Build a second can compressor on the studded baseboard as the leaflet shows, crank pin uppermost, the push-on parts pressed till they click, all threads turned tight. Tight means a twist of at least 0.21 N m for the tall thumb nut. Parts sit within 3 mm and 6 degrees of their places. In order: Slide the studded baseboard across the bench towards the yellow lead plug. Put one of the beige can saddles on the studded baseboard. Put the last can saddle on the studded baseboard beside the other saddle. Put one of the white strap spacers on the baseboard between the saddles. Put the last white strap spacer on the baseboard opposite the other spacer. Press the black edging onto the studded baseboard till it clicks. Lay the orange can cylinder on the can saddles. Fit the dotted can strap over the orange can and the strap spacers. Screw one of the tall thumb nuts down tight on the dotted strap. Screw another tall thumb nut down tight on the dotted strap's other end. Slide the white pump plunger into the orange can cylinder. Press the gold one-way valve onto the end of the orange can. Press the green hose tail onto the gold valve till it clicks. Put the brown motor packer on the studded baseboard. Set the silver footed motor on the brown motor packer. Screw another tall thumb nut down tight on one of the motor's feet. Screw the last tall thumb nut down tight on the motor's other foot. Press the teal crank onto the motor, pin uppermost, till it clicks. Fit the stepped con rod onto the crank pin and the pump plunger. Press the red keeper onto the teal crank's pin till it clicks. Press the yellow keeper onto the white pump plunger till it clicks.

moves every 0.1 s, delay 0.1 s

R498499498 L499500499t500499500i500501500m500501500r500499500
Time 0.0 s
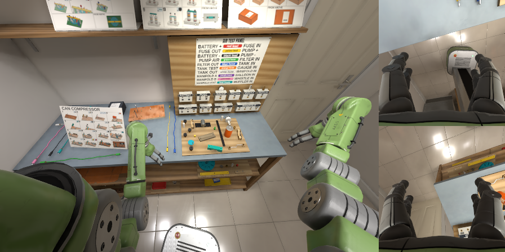C548 R649647346500600500403500522126t518426647i518574647m482574647r482426647e599600289 L439676341500600500597500478126t518574647i518426647m482426647r482574647e449633267

L500499510500505500500t500494500i500506500m500506500r500494500
L502498526500514500500t500488500i500512500m500512500r500488500
L503499540500523500500t500489500i500511500m500511500r500488500
R499499500 L503501547500530500500t500491500i500511500m500511500r500489500
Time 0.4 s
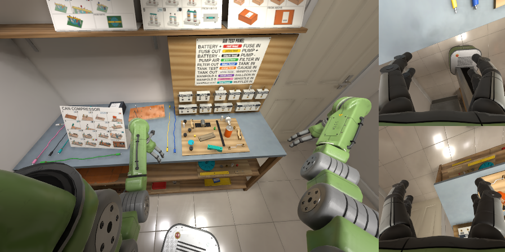C548 R649647346500600500403500522126t518426647i518574647m482574647r482426647e599600289 L440676349500600500594500465113t518565647i518435647m482435647r482565647e448633273

L503502549501534499500t500494500i500511500m500511500r500489500
L504504547501536499500t500495500i500504500m500504500r500496500
L504507544501536500500t500495500i500504500m500504500r500496500
L503511542502536500500t500501500i500505500m500505500r500495500
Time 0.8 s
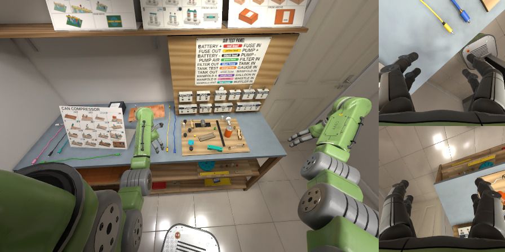C548 R649648346500600500403500522126t518426647i518574647m482574647r482426647e599600288 L441678368500600498566499425095t518556647i518445647m482445647r482555647e447630291

L503518540502536500500t500492501i500521499m500521499r500479499
L503527538502535500500t500499500i500501500m500501500r500499500
L502532529502529500500t500493500i500505500m500505500r500495500
L501534516502520500500t500501499i500491500m500491500r500510500
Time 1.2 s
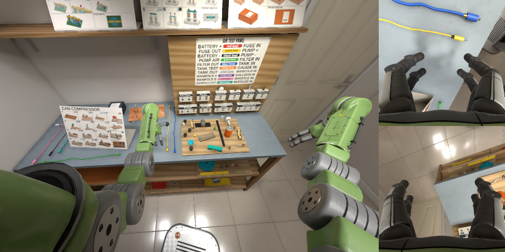C548 R649647346500600500403500522126t518426647i518574647m482574647r482426647e599600288 L443687385500600498521498402081t518552647i518455647m482455647r482545647e447626307

L500526506502512500500
L499512500
hold
hold
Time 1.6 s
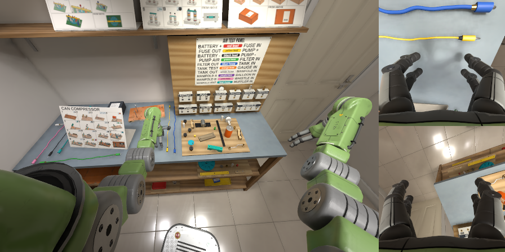C548 R649647346500600500403500522126t518426647i518574647m482574647r482426647e599600288 L443696388500600499506499400087t518552647i518449647m482449647r482552647e447625311

hold
hold
hold
hold
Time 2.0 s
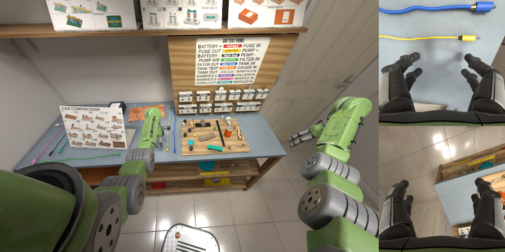C548 R649648346500600500403500522126t518426647i518574647m482574647r482426647e599600288 L443696388500600500506500400087t518552647i518449647m482449647r482552647e447625311

L499499498
hold
hold
hold
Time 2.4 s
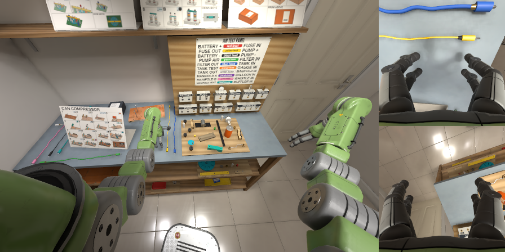C548 R649647346500600500403500522126t518426647i518574647m482574647r482426647e599600288 L443696388500600500506500400087t518552647i518449647m482449647r482552647e447625311

L501510498
L503521497
L505522496
L508515498
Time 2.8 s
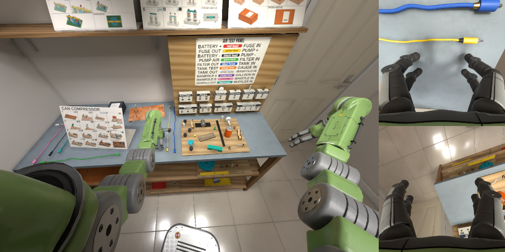C548 R649647346500600500403500522126t518426647i518574647m482574647r482426647e599600288 L444702388500600500506500400087t518552647i518449647m482449647r482552647e448626311

L513508498
L517502499
L518501499
L516501499
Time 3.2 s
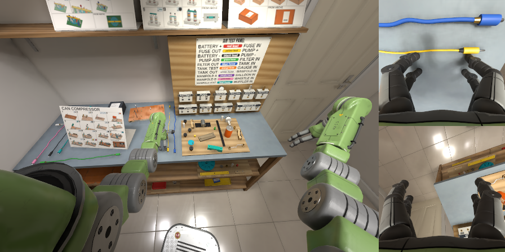C548 R649647346500600500403500522126t518426647i518574647m482574647r482426647e599600289 L450705388500600500506500400088t518552647i518448647m482448647r482553647e450626312

L511500499i500499500r500499500
L503499499
L496492498
L492482498
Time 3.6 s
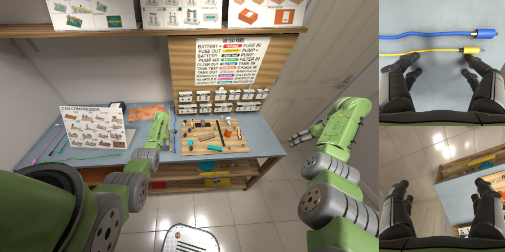C548 R649648346500600500403500522126t518426647i518574647m482574647r482426647e599600288 L453704388500600500506500400088t518552647i518448647m482448647r482552647e452625312

L493472498e497500498
L495465496500498500500e498501498
L492457489499494500500
L486451481499490500500
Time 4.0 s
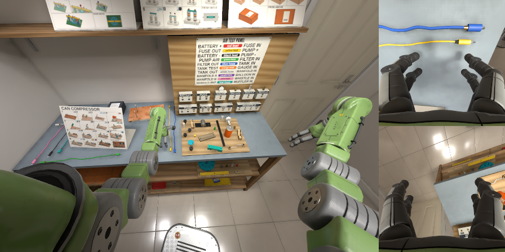C548 R649647346500600500403500522126t518426647i518574647m482574647r482426647e599600288 L451692387500600501509501400088t518552647i518448647m482448647r482552647e451627309

L478456470499487499500
L470465460499485499500
L464475453499484500500
L461483450499483500500
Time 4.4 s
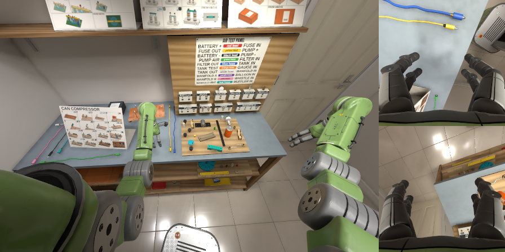C548 R649647346500600500403500522126t518426647i518574647m482574647r482426647e599600288 L441675374500600502527501404088t518552647i518448647m482448647r482552647e447629299

L461491449498484500500
L463495451498486500500
Re499498501 L469498459498489500500e495496470
L476500468498492500500
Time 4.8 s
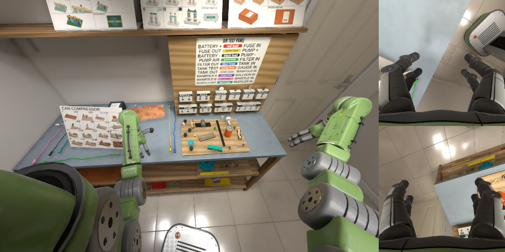C548 R649647346500600500403500522126t518426647i518574647m482574647r482426647e599600289 L426671354500600502547501412088t518552647i518448647m482448647r482552647e444631283

L486501481
L494501493499498500500
hold
hold
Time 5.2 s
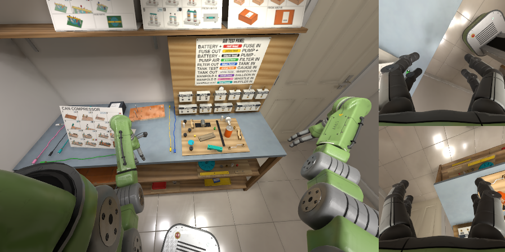C548 R649648346500600500403500522126t518426647i518574647m482574647r482426647e599600289 L421671347500600500552500415088t518552647i518448647m482448647r482552647e443631276

B500501499
B502506493
B505515482
B509526468
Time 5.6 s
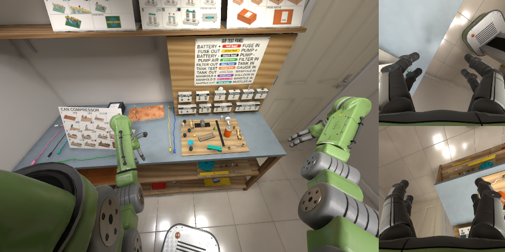C548 R649648346500600500403500522126t518426647i518574647m482574647r482426647e598600290 L421671348500600500552500415088t518552647i518448647m482448647r482552647e442631276

B512537456
B516546445
B519553436
B522557430
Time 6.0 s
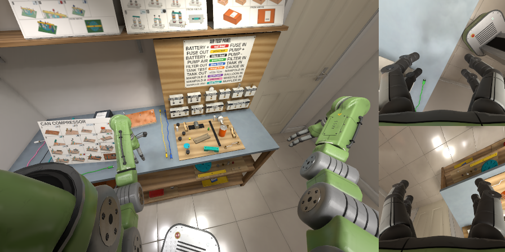C548 R648648347500600500403500522126t518426647i518574647m482574647r482426647e599600291 L420671348500600500552500415088t518552647i518448647m482448647r482552647e443631275

B523560427
B524562424
B523560425
B521557429
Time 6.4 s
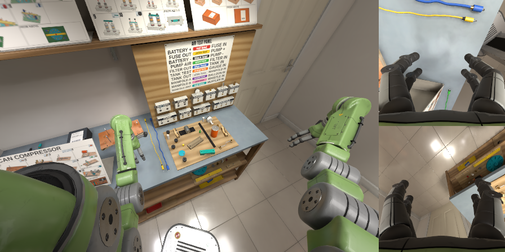C548 R649647346500600500403500522126t518426647i518574647m482574647r482426647e601600291 L421672348500600500552500415088t518552647i518448647m482448647r482552647e445631274

B519551437
B516545445
B513537456
B509527468
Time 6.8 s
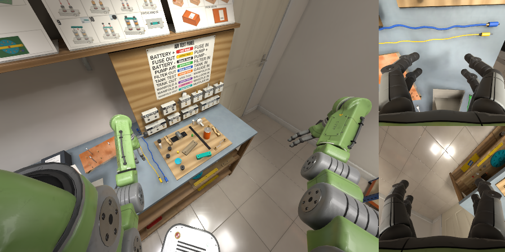C548 R650647346500600500403500522126t518426647i518574647m482574647r482426647e601600289 L422672347501600500552499415088t518552647i518448647m482448647r482552647e445630274

B505515481
hold
hold
hold
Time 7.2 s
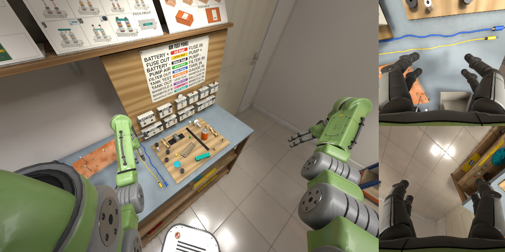C548 R650647345500600500403500522126t518426647i518574647m482574647r482426647e601600288 L422672347501600500552499415088t518552647i518448647m482448647r482552647e444630275

hold
hold
hold
L483491500t500495500i500504500m500504500r500496500
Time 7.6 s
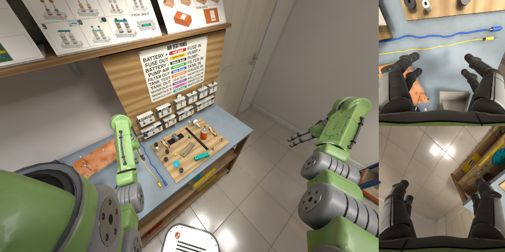C548 R649648346500600500403500522126t518426647i518574647m482574647r482426647e599600289 L421671347500600500552500415088t518552647i518448647m482448647r482552647e443631277

Re500499500 L470479498t500490500i500510500m500510500r500490500e490480507
Re500499500 L462473496t500489500i500512500m500512500r500488500e487471508
Re500498501 L461474494t500492500i500512500m500512500r500488500e485470507
Re500498501 L454472492t500495500i500512500m500512500r500488500e482469508
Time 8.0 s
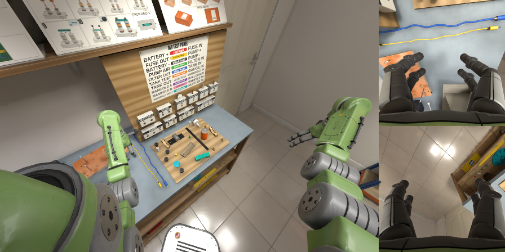C548 R649648346500600500403500522126t518426647i518574647m482574647r482426647e599600289 L409664346501600500552499415068t518542647i518457647m482458647r482542647e440624278

L447471489500500500500t500496500i500511500m500510500r500490500e478472508
L443472484t500492500i500505500m500505500r500495500
L443474480t500495500i500504500m500503500r500496500
L445476475t500495500m500502500r500498500
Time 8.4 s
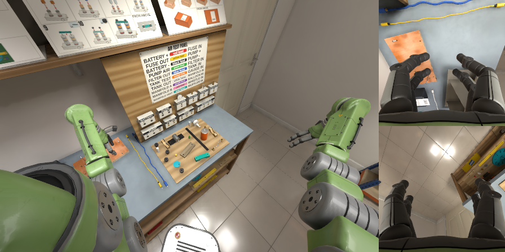C548 R649649346500600500403500522126t518426647i518574647m482574647r482426647e599600289 L387653341501600500552499415051t518535647i518468647m482468647r482532647e431613281

L447476471i500504499m500504499r500496499
L449478467t500492498i500512497m500513497r500488497
L450479463t500498500i500503500m500503500r500498500
L452481460i500497501m500497501r500503501
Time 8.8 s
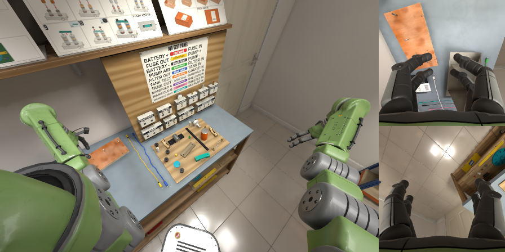C548 R649648346500600500403500522126t518426647i518574647m482574647r482426647e599600289 L365643329502600500552499415037t518528646i518475645m482476645r482524645e420606280

L455483457
Re500500501 L458485454e479485486
L460486451m500498500
L464488448
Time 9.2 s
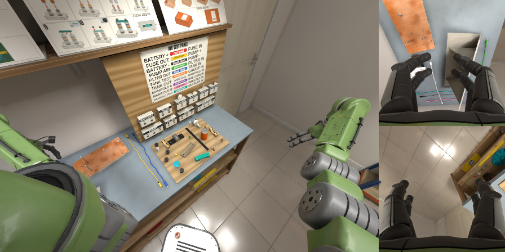C548 R649648346500600500403500522126t518426647i518574647m482574647r482426647e600600289 L346636311502600500552499415043t518530647i518471647m482471647r482529647e410599276

L467490446
L473494448
Re500500501 L479498452e491495482
L485504462e496498486
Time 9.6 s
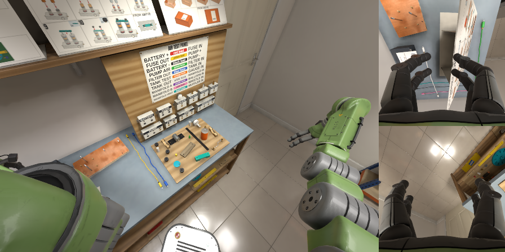C548 R649648346500600500403500522126t518426647i518574647m482574647r482426647e600600289 L333633289502600500552499415043t518530647i518470647m482470647r482529647e402595268

L490508474e498505491
L496508487
L499503496
hold
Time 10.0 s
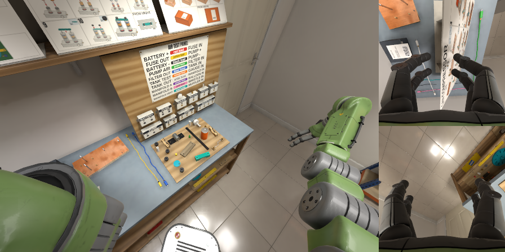C548 R649647346500600500403500522126t518426647i518574647m482574647r482426647e600600289 L330635280501600500552499415043t518530647i518470647m482470647r482529647e401594264

hold
hold
hold
L501499498
L501499498
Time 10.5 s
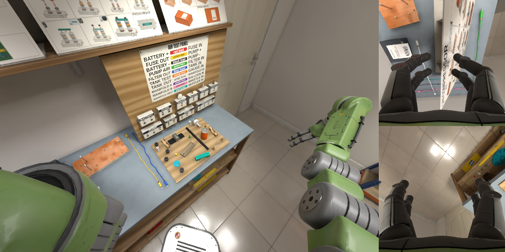C548 R649647346500600500403500522126t518426647i518574647m482574647r482426647e600600289 L330634280501600500552499415043t518530647i518470647m482470647r482529647e401595263

hold
hold
L502510497
L503521495500500501500e509513498
Re500498500 L504527494e510517497
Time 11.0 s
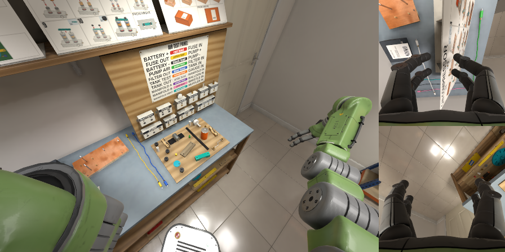C548 R649647346500600500403500522126t518426647i518574647m482574647r482426647e600600289 L330636280501600500552500415043t518530647i518470647m482470647r482529647e401596263

L504523495e509516498
Re500499501 L503514497e505512499
hold
hold
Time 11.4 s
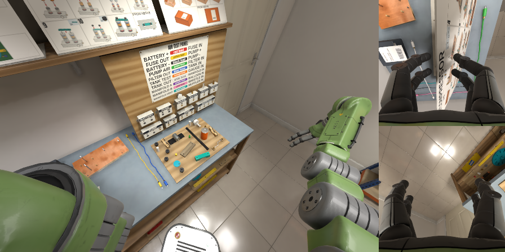C548 R649647346500600500403500522126t518426647i518574647m482574647r482426647e600600289 L331645278500600500552500415043t518530647i518470647m482470647r482529647e404602262

L500500499
Lt500497500i500503500m500503500r500497500
Lt500495500i500505500m500505500r500495500
Lt500495500i500505500m500505500r500495500
Lt500495500i500505500m500505500r500495500
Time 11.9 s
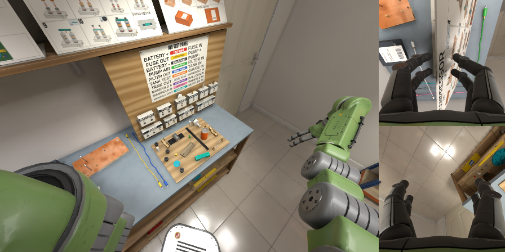C548 R649647346500600500403500522126t518426647i518574647m482574647r482426647e600600289 L331646278500600500552500415038t518527647i518473647m482472647r482527647e404602262

Lt500495500i500505500m500505500r500495500
Lt500495500i500505500m500505500r500495500
Lt500495500i500505500m500505500r500495500
Lt500495500i500505500m500505500r500495500
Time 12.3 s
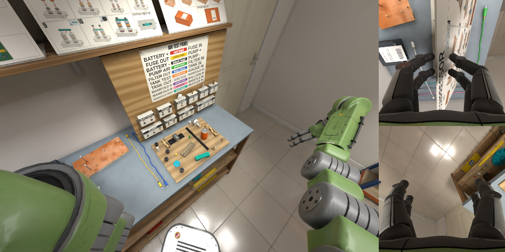C548 R649647346500600500403500522126t518426647i518574647m482574647r482426647e600600289 L331646278500600500552500415026t518521647i518479647m482478647r482521647e404602262

Lt500495500i500505500m500505500r500495500
Lt500495500i500505500m500505500r500495500
Lt500495500i500505500m500505500r500495500
Lt500495500i500505500m500505500r500495500
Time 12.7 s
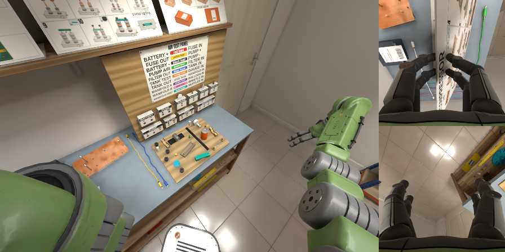C548 R649647346500600500403500522126t518426647i518574647m482574647r482426647e600600289 L331646278500600500552500415014t518514647i518484647m482484647r482515647e404602262

Lt500495500i500505500m500505500r500495500
L500500499501499501500t500501500i500505500m500505500r500495500
Lt500502500i500505500m500505500r500495500
L500500499500500500500i500506500m500506500r500499500
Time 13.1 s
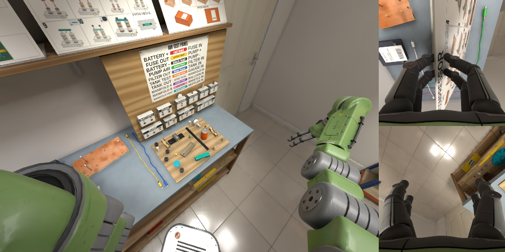C548 R649647346500600500403500522126t518426647i518574647m482574647r482426647e600600289 L331646278500600500553500415004t518510647i518490647m482490647r482510647e404603262

Lt500495499i500505498m500505498r500495498
L500500499t500488495i500514492m500514492r500485492
Lt500483492i500522487m500522487r500475487
Lt500483491i500525485m500525485r500473485
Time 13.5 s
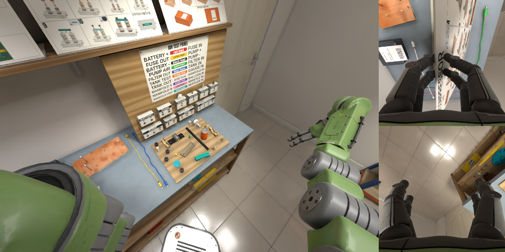C548 R649647346500600500403500522126t518426647i518574647m482574647r482426647e600600289 L331646278500600500553500415001t518510646i518493647m482492647r482509647e404603262

hold
hold
Lt500486493
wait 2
L500499500
hold
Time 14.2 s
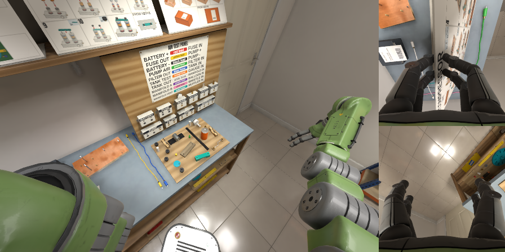C548 R649647346500600500403500522126t518426647i518574647m482574647r482426647e600600289 L331646278500600499553499415000t518508645i518493646m482493646r482508646e404602262

hold
hold
L494499494
L488499489
L486499487
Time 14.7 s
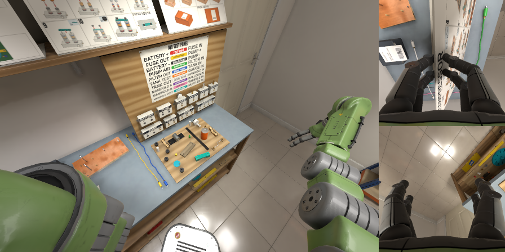C548 R649647346500600500403500522126t518426647i518574647m482574647r482426647e600600289 L330646278500600499553500415000t518507645i518493646m482493646r482508646e403602262

L486500487
L486500488
L487499488
L492499492
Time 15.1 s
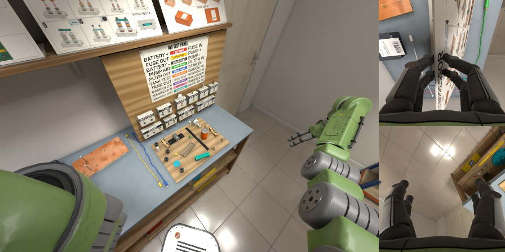C548 R649647346500600500403500522126t518426647i518574647m482574647r482426647e600600289 L325646273500600499553499415000t518507645i518493646m482493646r482508646e398601261

hold
hold
hold
L500500499
